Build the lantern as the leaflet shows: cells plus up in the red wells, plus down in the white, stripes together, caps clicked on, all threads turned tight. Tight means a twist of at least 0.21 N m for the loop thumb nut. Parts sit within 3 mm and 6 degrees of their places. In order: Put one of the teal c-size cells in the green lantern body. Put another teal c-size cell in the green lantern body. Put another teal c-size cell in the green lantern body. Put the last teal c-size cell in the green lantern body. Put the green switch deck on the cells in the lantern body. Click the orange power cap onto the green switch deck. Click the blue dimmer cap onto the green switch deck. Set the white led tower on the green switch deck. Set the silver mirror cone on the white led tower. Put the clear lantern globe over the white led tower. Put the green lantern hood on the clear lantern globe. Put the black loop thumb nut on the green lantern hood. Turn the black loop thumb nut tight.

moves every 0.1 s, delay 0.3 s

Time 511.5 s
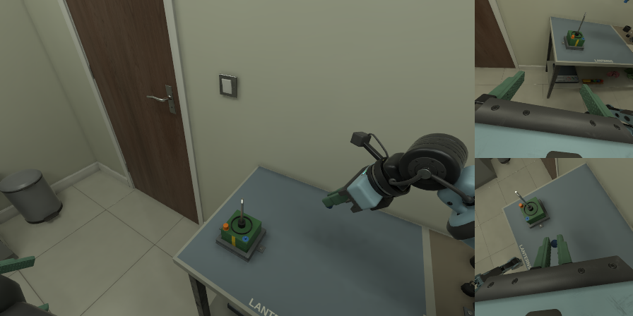C535 R549595340461582541573500568014e617572258 L408607300559553561571504429110e394600194

R452538502501500500500
R454537502501499500500
R458534501
R467526501
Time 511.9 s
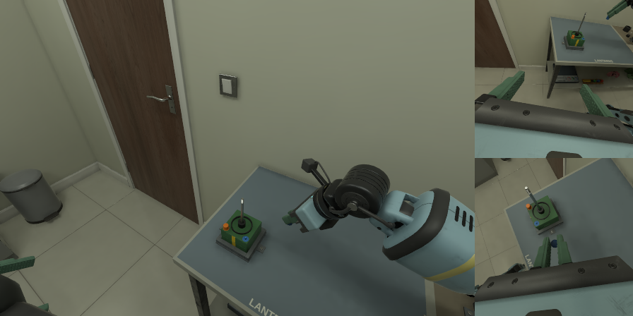C535 R528612340460582541572501569014e605581265 L408607300559553561571504429110e394600194

R478517501
R490508500
hold
R500500500
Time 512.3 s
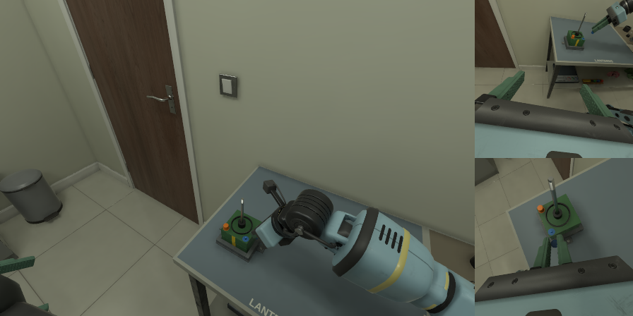C535 R510626341460582541572500570014e591589269 L408607300559553561571504429110e394600194

hold
R499501501
R494505507
R489510513
R490512512
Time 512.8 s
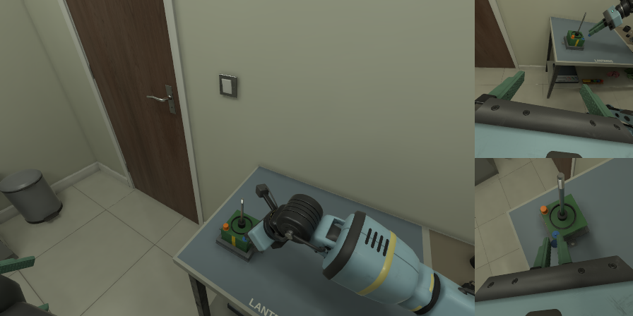C535 R507628341460582541572500570014e589590269 L408607300559553561571504429110e394600194

R495513507
R499512502
R500511500
R499513500
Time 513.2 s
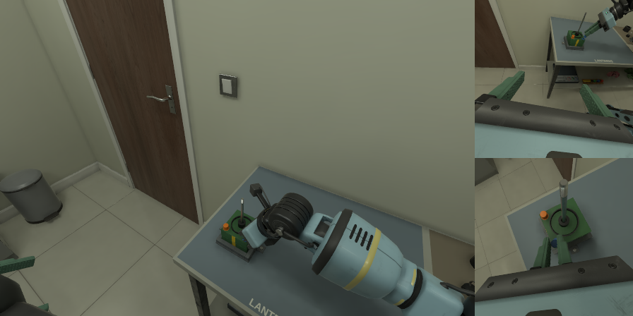C535 R504632345460582541572500570014e584590271 L408607300559553561571503429110e394600194

R500512500
R500513500
R500512500
R500509500
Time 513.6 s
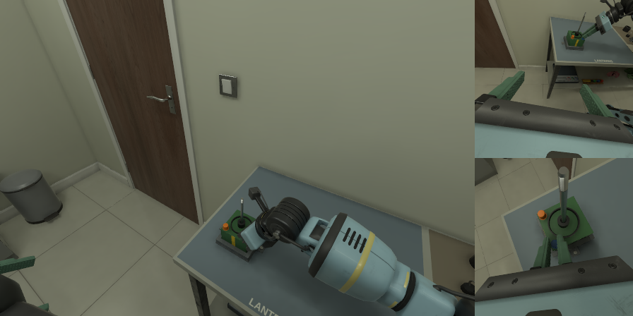C535 R503635346460581542572500569014e582592271 L408607300559553561571504429110e394600195

R500505500
R500504500
R500504500499499499500
hold
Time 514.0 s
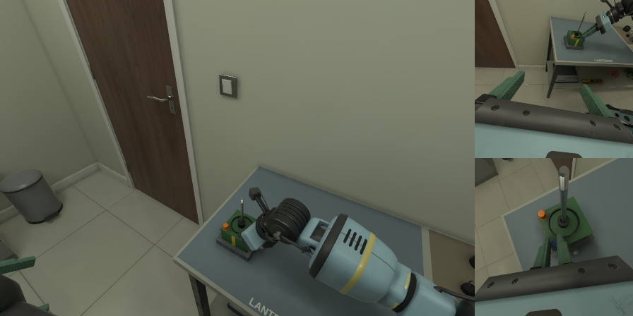C535 R503635346459581542572500570014e583592271 L408608300559553561571504429110e394600195

hold
R500503500499500500510
R500502500
hold
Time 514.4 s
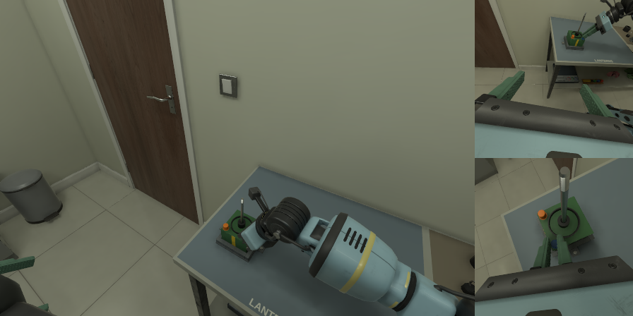C535 R504635346460582541571500570014e583591271 L408607300559553561571504429110e394600195

hold
R500499500
hold
hold
